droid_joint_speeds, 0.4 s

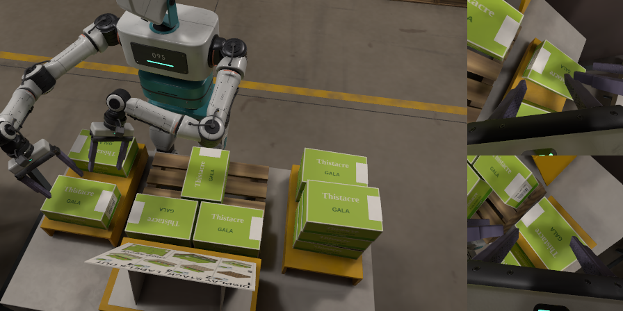R joints 79 30 -59 58 -91 97 -19, 596 -191 1004, -2 39 -92, 71 -64 -28, 116. L joints 77 5 -75 99 -129 92 131, 496 -89 1005, 48 -20 -86, 59 -66 48, 85. Torso joints 390. Base. Camera 1028 517 2068, -55 -15 -82, -28 96 1

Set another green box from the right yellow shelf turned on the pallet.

[-0.09, 0.24, 0.08, 0.17, -0.01, -0.16, 0.55, 0.16, 0.02, 0.11, 0.18, -0.53, 0.54, -0.37, -1.16, 0.29, 0.000, 0.000, 0.000, 0.000]
